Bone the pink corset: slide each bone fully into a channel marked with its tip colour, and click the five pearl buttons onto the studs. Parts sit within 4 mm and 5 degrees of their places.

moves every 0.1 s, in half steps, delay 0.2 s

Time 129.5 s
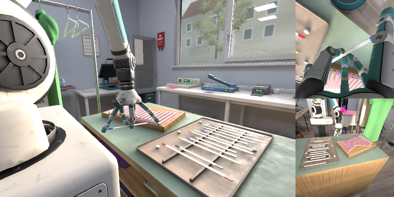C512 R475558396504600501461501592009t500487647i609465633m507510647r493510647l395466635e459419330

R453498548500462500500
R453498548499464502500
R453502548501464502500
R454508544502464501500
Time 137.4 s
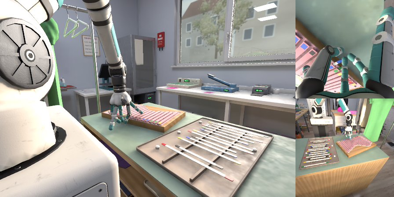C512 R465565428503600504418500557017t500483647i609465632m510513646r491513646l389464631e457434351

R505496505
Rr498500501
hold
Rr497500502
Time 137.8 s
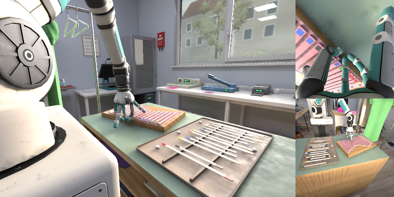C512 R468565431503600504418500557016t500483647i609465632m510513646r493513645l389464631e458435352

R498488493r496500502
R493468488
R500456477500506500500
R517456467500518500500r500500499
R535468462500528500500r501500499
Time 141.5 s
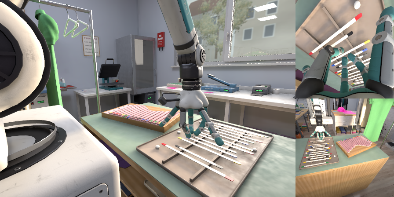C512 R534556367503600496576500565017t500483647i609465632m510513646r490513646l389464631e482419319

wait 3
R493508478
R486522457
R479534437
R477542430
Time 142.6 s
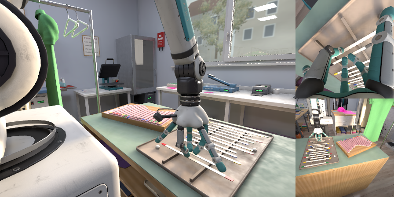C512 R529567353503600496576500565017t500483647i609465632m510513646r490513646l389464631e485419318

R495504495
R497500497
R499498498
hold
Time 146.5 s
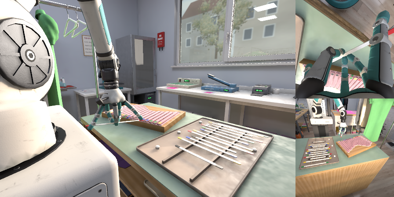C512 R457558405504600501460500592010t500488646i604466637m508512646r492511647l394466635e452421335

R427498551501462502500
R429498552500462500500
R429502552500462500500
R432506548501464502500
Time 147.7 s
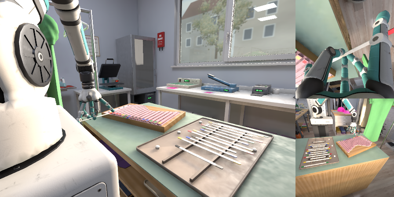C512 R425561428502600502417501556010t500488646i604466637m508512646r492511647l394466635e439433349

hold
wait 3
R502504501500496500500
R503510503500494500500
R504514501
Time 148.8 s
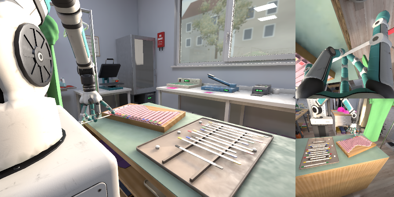C512 R426565429502600503416500554011t500488646i604466637m508512646r492511647l394466635e439435351

hold
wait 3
R501498498
R502498501
R505496505
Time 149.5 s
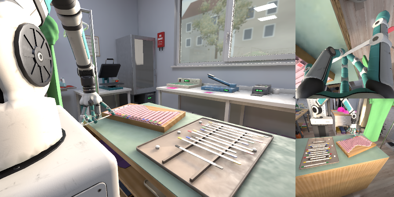C512 R426565429502600503416500554011t500488646i604466637m508512646r492511647l394466635e439435351

R510496511
R517496521
R522494528502500499500
R527494538
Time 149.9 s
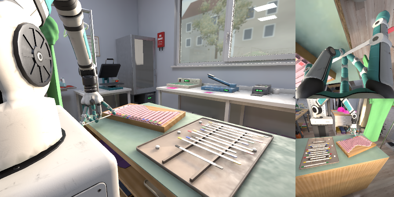C512 R428565432502600503416500554011t500488646i604466637m508512646r492511647l394466635e440437353

R532496543502500499500
R538498551
R540498554m500499500r500497499
R532498543
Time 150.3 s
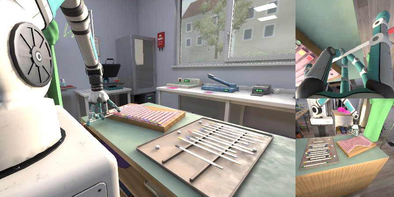C512 R434565442503600504416500554011t500488646i604466637m508512646r492511647l394466635e443441357

R523498531
R512496518
R506496508
hold
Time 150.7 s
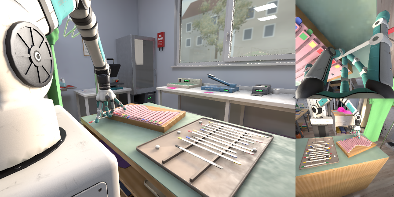C512 R440565449503600504416500554011t500488646i604466637m508512646r492511647l394466635e445446361

R501498498
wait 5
Rt500501500i502499498r500499500
Rt500501500i501500500m500499500r500499500
Rt500499500m500501500r500501500
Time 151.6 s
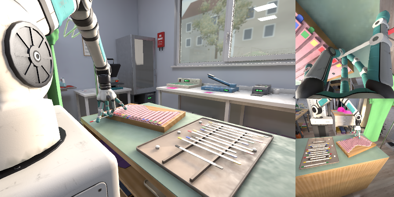C512 R440565450503600504416500554011t500488646i604466637m508512646r492511647l394466635e445447361

Rm501501500r499501500
Rt500499500i501500500m501502500
Rt500498500m502502500r499501500
Ri499500501m501501500
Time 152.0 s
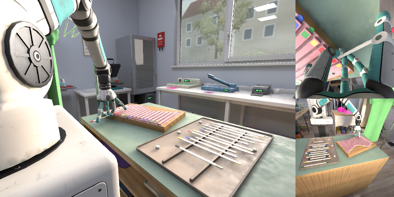C512 R440565450503600504416500554013t500487647i605466636m509513646r491512647l394466635e445446361

Rt500498500i502499498l497499498
R494492490i506498495m500499500l495498496
R487480478i505498496l495498496
R478478459l496499497
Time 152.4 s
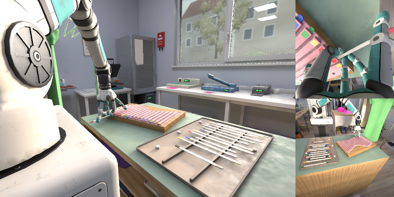C512 R440564449503600504416500554016t500484647i605466636m510514646r491513647l391465633e445446361

R466484440i504498496
R459494425500502500500i504499496
R458498421
R459498419500502500500i502499498
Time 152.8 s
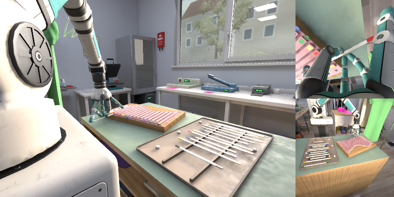C512 R433562438503600505416500555016t500484647i610464631m510513646r491513647l388464630e443438354

R458498421500502500500l499500499
R461498428
R469500438498502501500
R478506457
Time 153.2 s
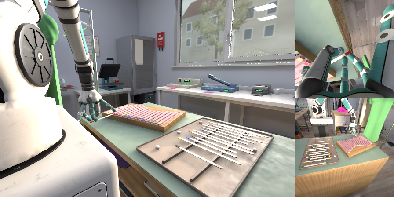C512 R424562422503600505417500556016t500484647i613463629m510513646r491513647l388464629e439430345

R491520479
R505522503500500500500
R522512528
R536500551
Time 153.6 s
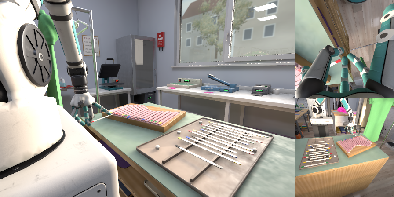C512 R422565417503600504417500556016t500484647i613463629m510513646r491513647l387464629e438430345

R549496566
R554496578
R557496581
R555496574r499500499
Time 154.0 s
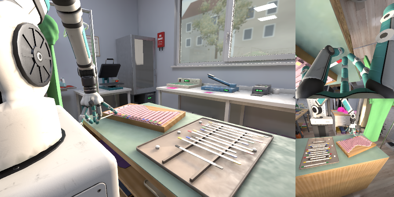C512 R431565431503600504417500556016t500484647i613463629m510513646r491513647l387464629e442436352

R547496564
R535496548
R523498533
R512498518
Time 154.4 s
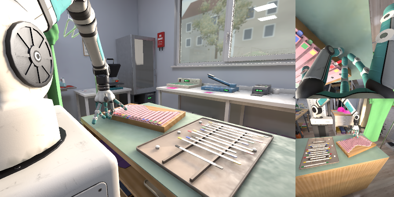C512 R441565445503600504417500556016t500484647i612463629m510513646r490513646l387464629e446443359

R505498503
Rr498500501
Rr497500502
hold
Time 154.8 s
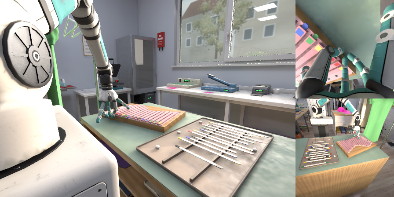C512 R443565448503600504417500556016t500484647i612463629m510513646r493513646l387464629e447445360

R497486495r496500502
R493468488r495500501
R504456476500506500500r497500500
R530456464500518500500r500500499
R553468454500528500500r502500500
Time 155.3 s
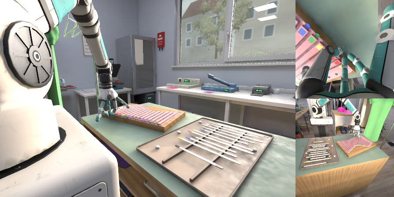C512 R442561446503600504418500557017t500484647i612463629m510513646r489513647l387464629e447441357

R565484447500534500500
R573494442500538500500r501500500
R573498442500538500500
R573498442498538499500
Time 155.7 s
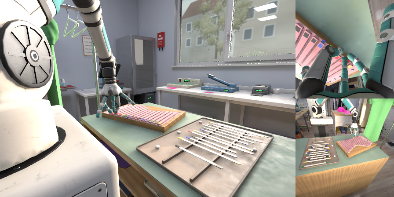C512 R454556437504600504431500573016t500484647i612463629m510513646r490513647l387464629e453433350

R571498442498538499500
R573498442500538500500
R573498442500538500500
R573498442498538499500
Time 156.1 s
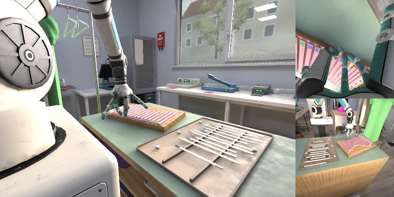C512 R469556425504600502455500589016t500484647i612463629m510513646r490513647l387464629e459428344

R571496442499538498500
R571498442501538498500
R573498442500536500500
R573498442500536500500
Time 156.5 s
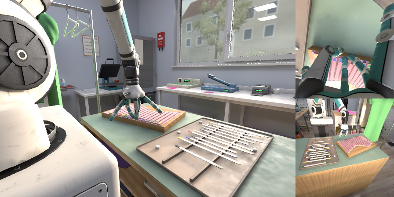C512 R485556413505600501481500598016t500484647i612463629m510513646r490513647l387464629e465424338

R573498442500538500500
R573498442499538498500
R573498442499538498500
R573496442500538500500
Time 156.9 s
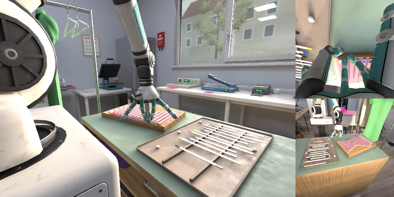C512 R501556401504600500509500600016t500484647i612463629m510513646r490513647l387464629e471422333

R571498440500538500500
R571498442498538499500
R572498444498538499500
R573498442501538498500
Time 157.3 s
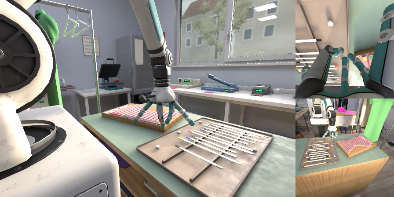C512 R516556389504600498537500593016t500484647i612463629m510513646r490513647l387464629e477421328

R573498442501536498500
R570498444500536500500
R568498445498536499500
R558498453499530498500
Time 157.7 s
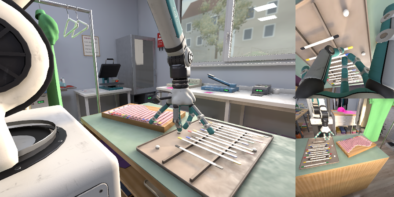C512 R532556378504600497561500580016t500484647i612463629m510513646r490513647l387464629e483421324

R540498467501522498500
R524498479500514500500
R513498489
R505498495
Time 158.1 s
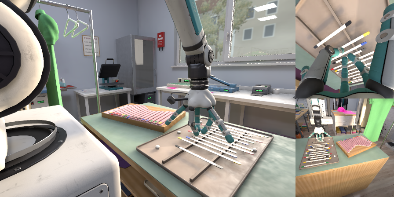C512 R542556369503600497575500566016t500484647i612463629m510513646r490513647l387464629e487422321

R501498496
hold
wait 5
R488508482
R474522464
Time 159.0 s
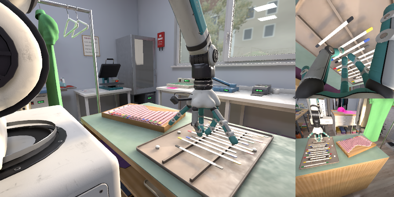C512 R544556369503600496576500565016t500484647i612463629m510513646r490513647l387464629e488422321

R462534447
R457540441
R466544454500502500500
R482540475
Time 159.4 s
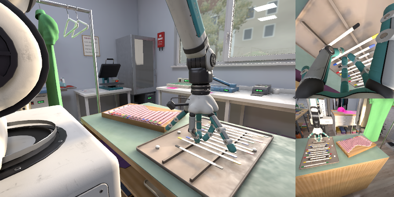C512 R538561361503600496576500565016t500484647i612463629m510513646r490513647l387464629e486421319

R492530490500500500500
R497516495
hold
hold
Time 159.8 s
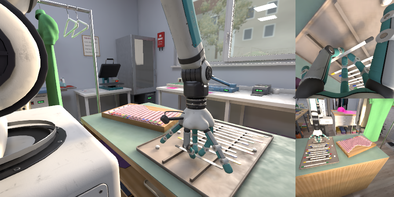C512 R534569356503600496577500564016t500484647i612463629m510513646r490513647l387464629e489423320

R501498498
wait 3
Rt500504500m498498500r502497500
Rt500505500m497496500r503496500
Rt500505500r503496500
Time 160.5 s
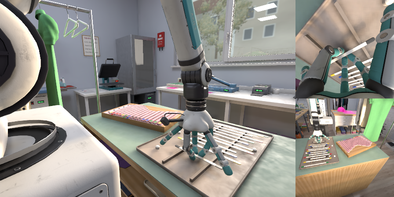C512 R534569356503600496577500564015t500485647i612463629m510513647r491513647l387464629e489423321

Rt500501500m497496500
Rt500503498i499501501m499498499r502498498l501500501
Ri497501503r501498498l504501503
Ri495502504l505501504
Rl505501504
